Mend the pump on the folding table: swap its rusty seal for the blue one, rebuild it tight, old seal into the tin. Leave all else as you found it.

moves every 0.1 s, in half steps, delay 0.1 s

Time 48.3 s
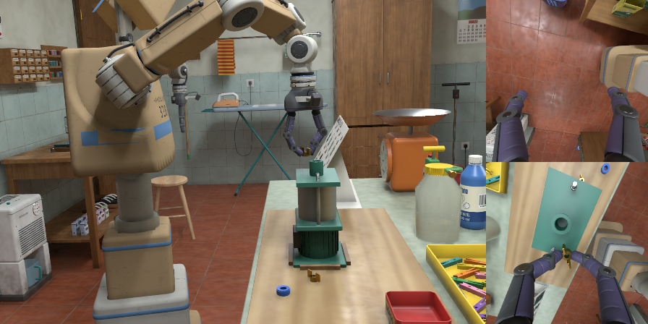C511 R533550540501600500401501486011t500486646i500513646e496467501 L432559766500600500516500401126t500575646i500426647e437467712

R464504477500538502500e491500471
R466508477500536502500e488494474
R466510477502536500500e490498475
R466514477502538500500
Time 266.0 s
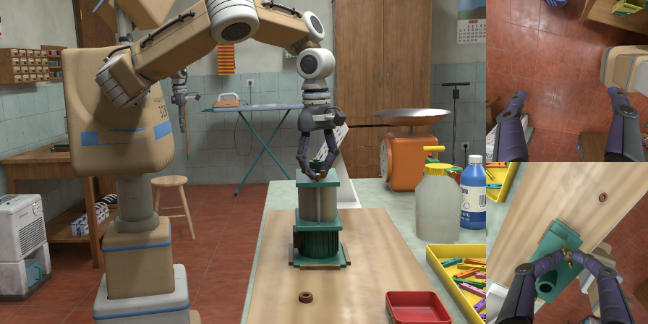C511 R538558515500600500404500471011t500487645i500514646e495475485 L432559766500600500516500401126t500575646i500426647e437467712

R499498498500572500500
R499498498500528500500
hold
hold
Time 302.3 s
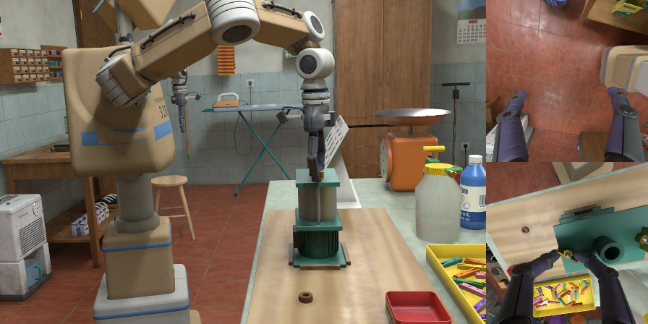C511 R538556515500600500535500594023t500480647i500519647e494473485 L432559766500600500516500401126t500575646i500426647e437467712

R490440473499496494500e467454490
R479470443498488483500t500493500i500508500
R471516419497480477500i500503500
R470554414498480475500
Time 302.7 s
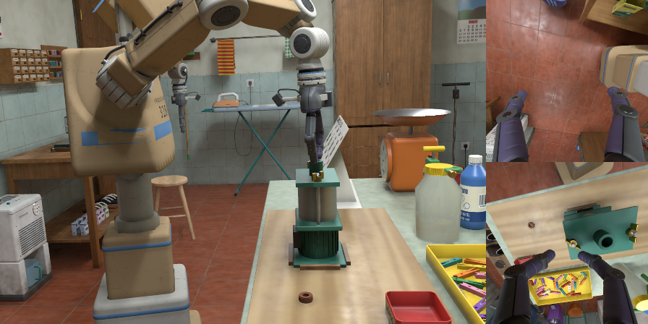C511 R536548507508600499530498595038t500472646i500527646e484469474 L432559767500600500516500401126t500575646i500426647e437467712

R473576423497482477500
R478588439497484481500e462580427
R480596448496486483500e466596436
R481596450496488484500e462594445
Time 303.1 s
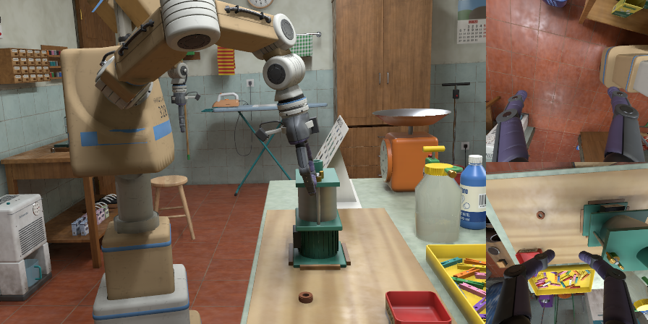C511 R531564493524597500517496599038t500472646i500527646e476485457 L432559766500600500516500401126t500575646i500426647e437467712

R480598448496488483500e452592451
R480598448496488483500e446580458
R480600448496490483500e441566465
R481594450496490483500e447548475
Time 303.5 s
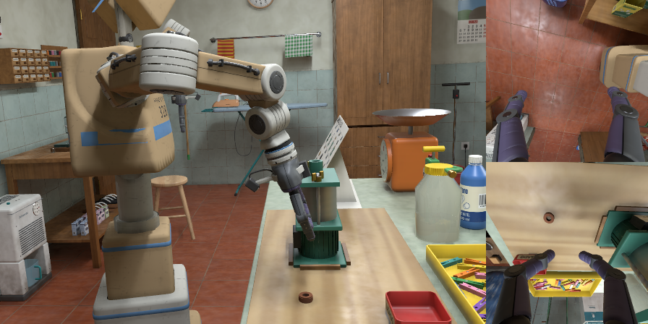C511 R528588481535594499507498600038t500472646i500527646e465501449 L432559766500600500516500401126t500575646i500426647e437467712

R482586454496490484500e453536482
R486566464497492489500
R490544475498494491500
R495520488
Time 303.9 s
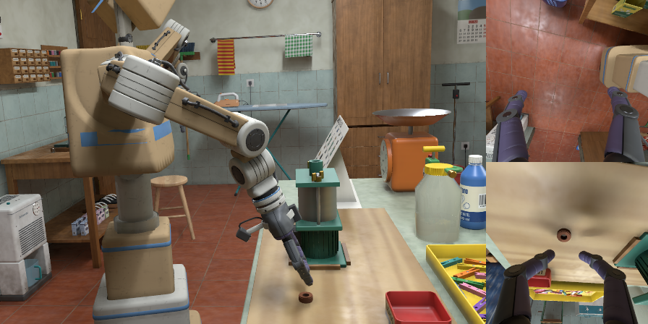C511 R525602474543590499502500600038t500472646i500527646e459507446 L432558766500600500516500401126t500575646i500426647e437467712

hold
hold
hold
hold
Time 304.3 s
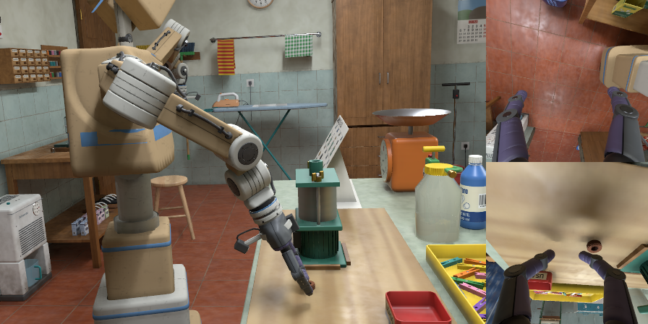C511 R525603473544590499501500600038t500472646i500527646e458507446 L432559766500600500516500401126t500575646i500426647e437467712

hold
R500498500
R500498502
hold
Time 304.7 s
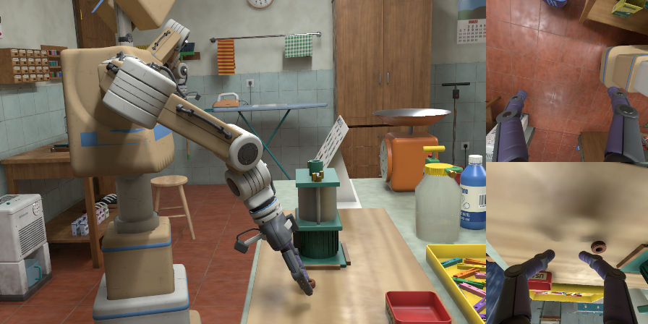C511 R525603473544590499501500600038t500472646i500527646e458507446 L432559766500600500516500401126t500575646i500426647e437467712

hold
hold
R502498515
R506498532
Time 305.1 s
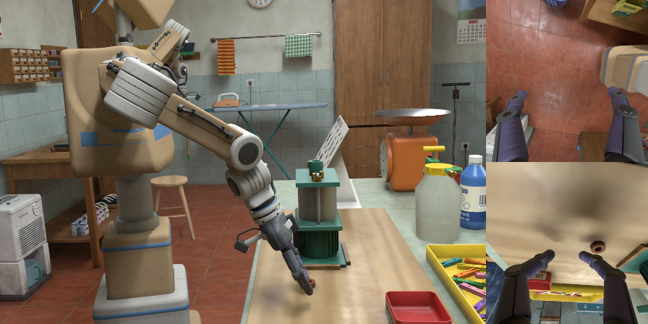C511 R526603475544590499501500600038t500472646i500527646e459507446 L432559766500600500516500401126t500575646i500426647e437467712

R511498554
R515498565
R512498559
R508498543
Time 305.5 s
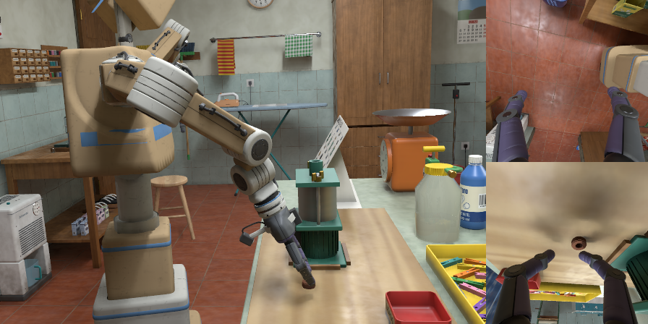C511 R528603486544590499501500600038t500472646i500527646e469507451 L432559766500600500516500401126t500575646i500426647e437467712

R503498521
hold
hold
hold
hold
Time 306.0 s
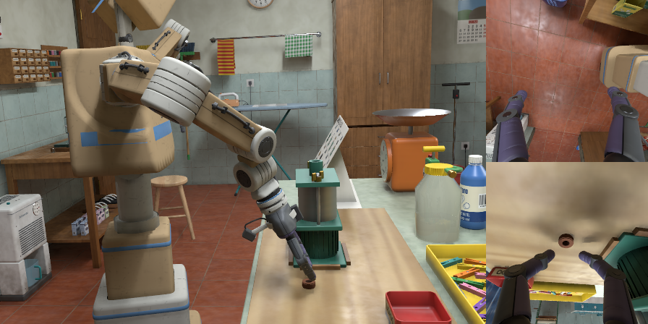C511 R529603489544590499501500600038t500472646i500527646e471508452 L432559766500600500516500401126t500575646i500426647e437467712

hold
hold
R499498498
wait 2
R499498498
hold
R497504497
R495516497
R495526497
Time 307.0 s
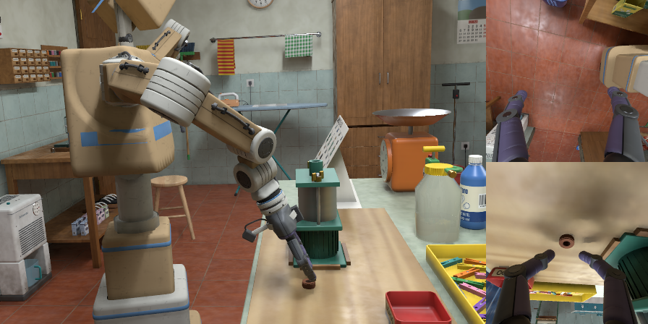C511 R529605489544590499501500600038t500472646i500527646e471508452 L432559766500600500516500401126t500575646i500426647e437467712

R497528497
R497522497t500505500i500495500
R496510499
R498502500t500505500i500495500
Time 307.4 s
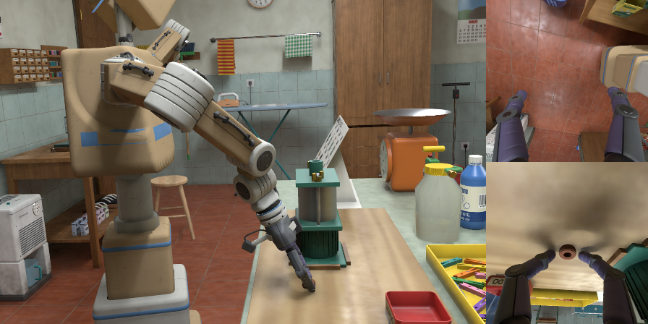C511 R528609489544590499501500600032t500476646i500524646e472510453 L432559766500600500516500401126t500575646i500426647e437467712

Rt500505500i500495500
Rt500505500
Rt500505500i500495500
Rt500505500i500495500
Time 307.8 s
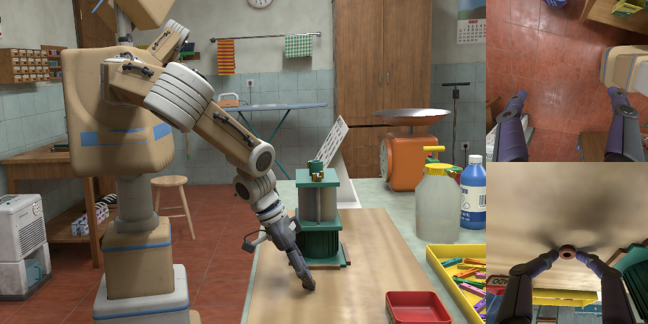C511 R528609489544590499501501600024t500480647i500521647e472510453 L432559766500600500516500401126t500575646i500426647e437467712

R498500500t500503499i500496499
R498498500t500506497i500491497
R498488500t500509496i500487495
R499470498t500507497i500489496
R512458484t500504499i500494498
R536458462500502500500t500503499i500495498
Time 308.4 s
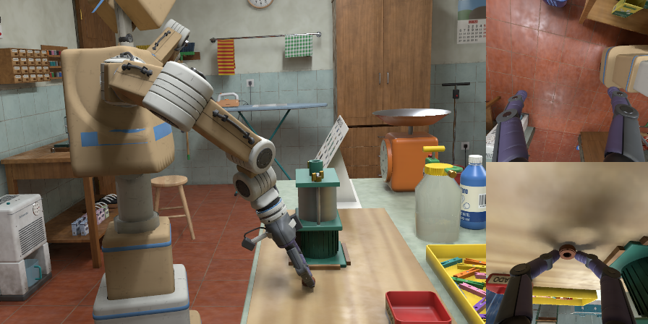C511 R529605488544590499501500600022t500481646i500520646e470508452 L432559766500600500516500401126t500575646i500426647e437467712

R560466441500504500500
R574476425500506500500
R577484420i500495499
R578488418500504500500
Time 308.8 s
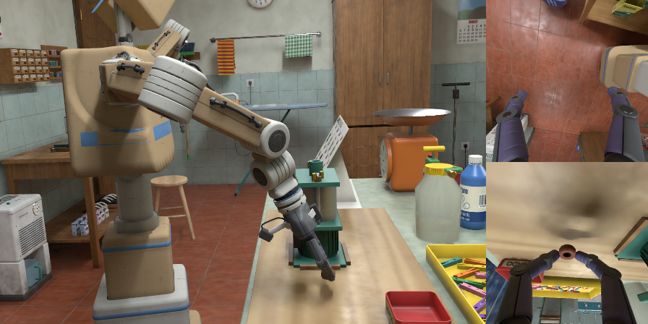C511 R541600476543590498504500600023t500480646i500520646e472507452 L432559766500600500516500401126t500575646i500426647e437467712

R580488419t500505499i500494499
R580490419499504498500i500492497
R577492422499506498500t500506498i500490497
R572494425t500507497i500489496
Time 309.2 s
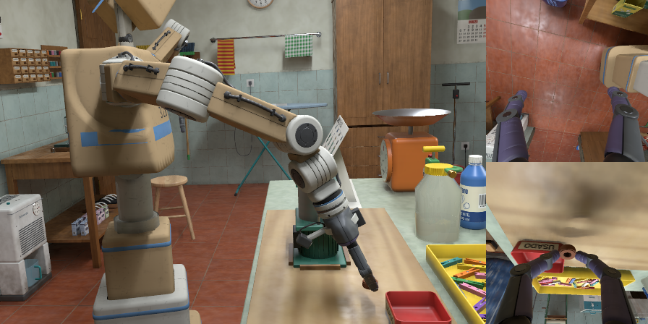C511 R558598459543590498506500600023t500481646i500520646e481508459 L432559766500600500516500401126t500575646i500426647e437467712

R561496437498504500500t500508497i500489496
R544496455i500488496
R525496475
R509496488t500507498i500490497
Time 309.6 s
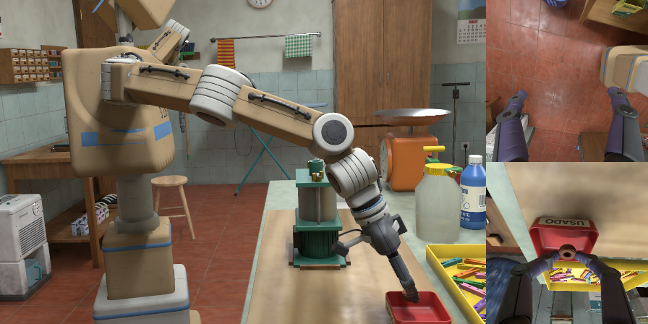C511 R570598448543590497508500600022t500481646i500519646e491513469 L432559766500600500516500401126t500575646i500426647e437467712

Rt500504499i500494499
Rt500503499i500496499
Ri500495499
hold
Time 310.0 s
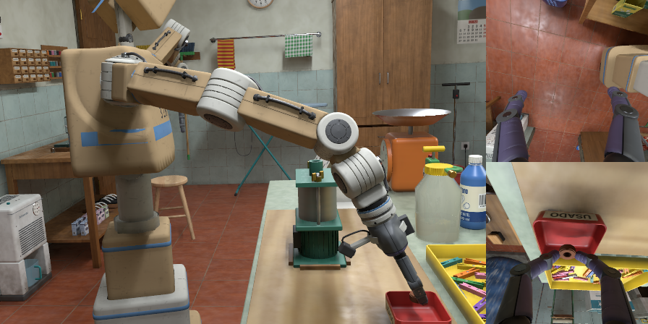C511 R571597447543590496508500600023t500480646i500520646e491513470 L432559766500600500516500401126t500575646i500426647e437467712

R496498501
hold
hold
hold
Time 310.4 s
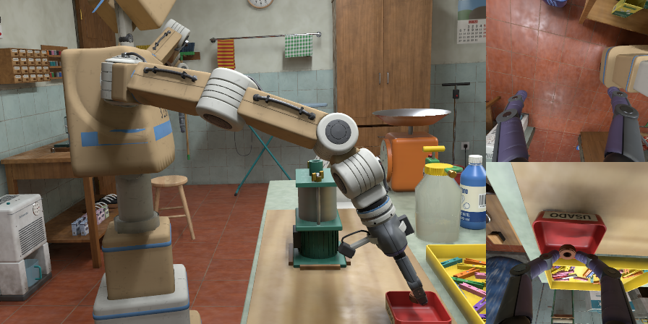C511 R570598447543590496508500600023t500480646i500520646e491513470 L432559766500600500516500401126t500575646i500426647e437467712

R493510502500502500500
R491524504
R491534502
R496536501500500498500
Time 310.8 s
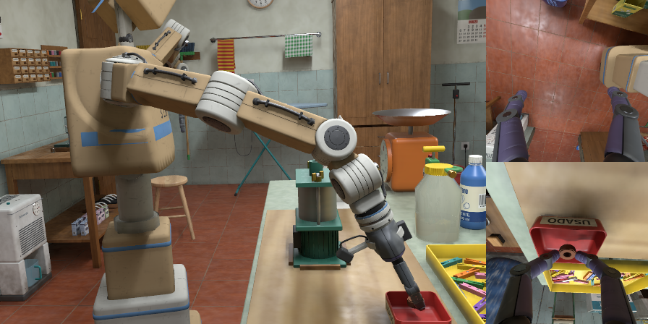C511 R570602448543590496509500600023t500480646i500520647e491516470 L432559766500600500516500401126t500575646i500426647e437467712

R496534501
R496528499
R498516500
hold
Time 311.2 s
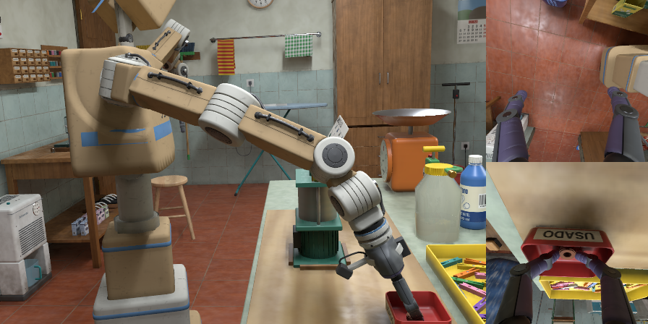C511 R570608448544590496509500600023t500481646i500520646e492521473 L432559766500600500516500401126t500575646i500426647e437467712

Ri500494498
Rt500505499i500492498
Rt500504499i500494498
Rt500501500i500498500
R496496499t500499500i500501500
Rt500496500i500503500
R498492500t500496500i500504500
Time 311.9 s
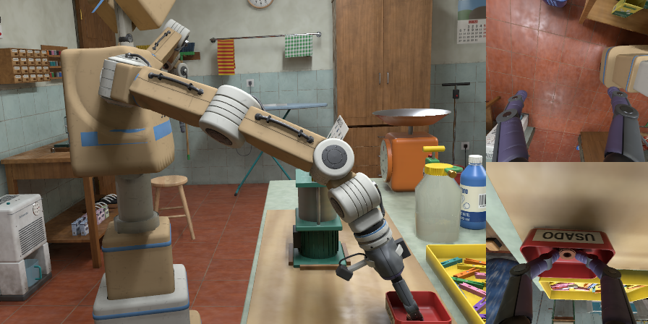C511 R570608448544590496509500600025t500479646i500521647e492521473 L432559766500600500516500401126t500575646i500426647e437467712

R498476501
R496458501t500498500
R490436500
R482422500t500499500e473432458
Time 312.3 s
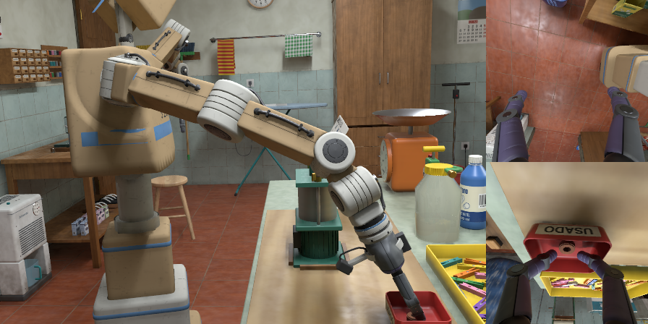C511 R570603448544590496509500600032t500475646i500524647e490514468 L432559766500600500516500401126t500575646i500426647e437467712

R456420504e451428439
R428430507e427442429
R414442508e412468431
R414450508
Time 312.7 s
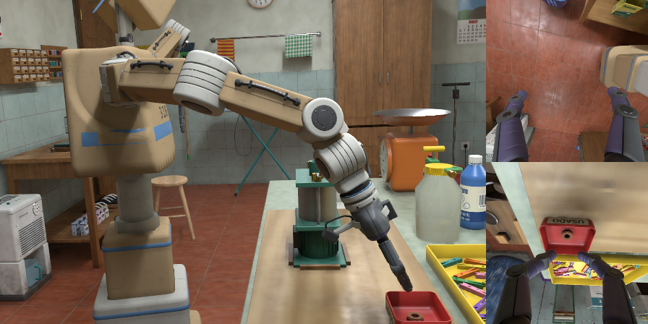C511 R560588449544589495510501600033t500475646i500525647e475502454 L432558766500600500516500401126t500575646i500426647e437467712

R431466506
R453476505
R477488503
hold
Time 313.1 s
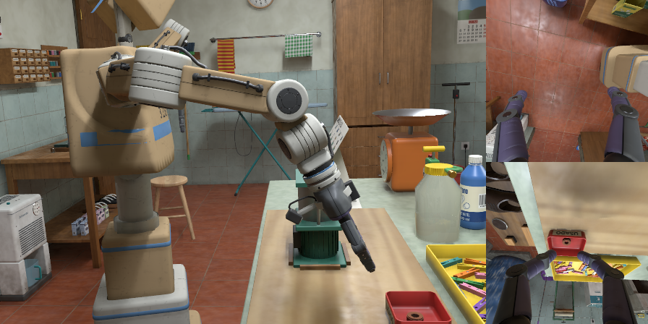C511 R548581450544589496509500600033t500475646i500525647e464502448 L432558766500600500516500401126t500575646i500426647e437467712

hold
hold
hold
hold
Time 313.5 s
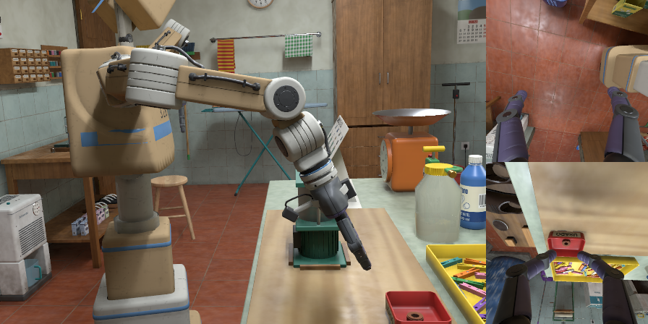C511 R547581450544590496509500600033t500475646i500525647e464502448 L432559766500600500516500401126t500575646i500426647e437467712

hold
hold
hold
hold
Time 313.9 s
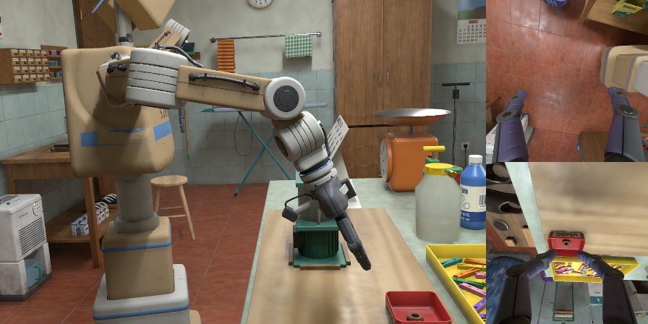C511 R547581450544590496509500600033t500475646i500525647e464502448 L432559766500600500516500401126t500575646i500426647e437467712

hold
hold
hold
hold
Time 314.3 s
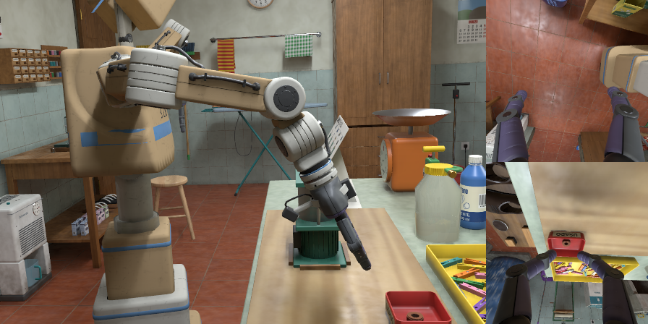C511 R547581450544590496509500600033t500475646i500525647e464502448 L432559766500600500516500401126t500575646i500426647e437467712

done
